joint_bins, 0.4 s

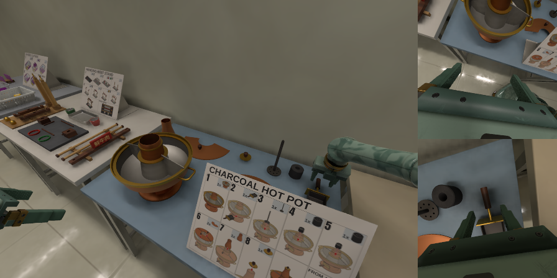R joints 69 66 -87 60 98 -65 63, 491 -607 74, 15 -17 -97, -72 -69 1, 56. L joints 51 69 -37 124 103 -85 31, 473 269 299, 44 -37 -82, -64 -77 0, 110. Torso joints 330. Base. Head -16 36. Camera 153 -24 642, 78 -22 -59, -28 -96 0

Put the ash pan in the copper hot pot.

111 103 133 83 131 153 99 131 128 128 128 128 128 128 128 255 128 128 128 128 128 128
